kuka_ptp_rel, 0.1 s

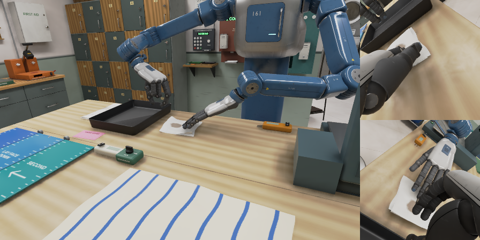R joints 38 67 -47 97 107 -73 -74, 602 -415 112, -1 0 -100, 0 100 0, 40, tips 21 36 176, 34 97 178, 9 97 178, -14 57 94, -31 55 85. L joints 37 19 -62 96 57 -62 -27, 584 -118 -15, 0 -2 -100, -10 100 -2, 42, tips 79 -147 105, 38 -204 137, 6 -218 145, -25 -206 138, -56 -174 120. Torso joints 519. Camera 1476 151 417, -83 -42 -37, -44 90 -4

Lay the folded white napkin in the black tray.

R: PTP_REL {A1 -0.13, A2 -1.00, A3 -0.39, A4 0.49, A5 -1.14, A6 0.68, A7 1.11}
R: GRIP(40.5)
L: PTP_REL {A1 -0.05, A2 0.39, A3 0.09, A4 0.17, A5 0.26, A6 -0.06, A7 -0.21}
L: GRIP(41.6)
